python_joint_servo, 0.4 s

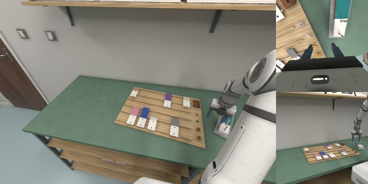R joints 23 26 107 0 46 0, 525 -198 119, 1 0 -100, -40 -92 0, 65. Torso joints 507. Base. Camera 7 166 698, 75 15 -65, 19 -98 0
arm.servo_j([0.404, 0.455, 1.875, 0.004, 0.805, 0.008])
arm.gripper.move(0.065)
torso.move(0.507)
base.move(0.000, 0.000, 0.000)

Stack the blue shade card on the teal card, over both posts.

arm.servo_j([0.181, 0.381, 2.025, 0.005, 0.731, 0.151])
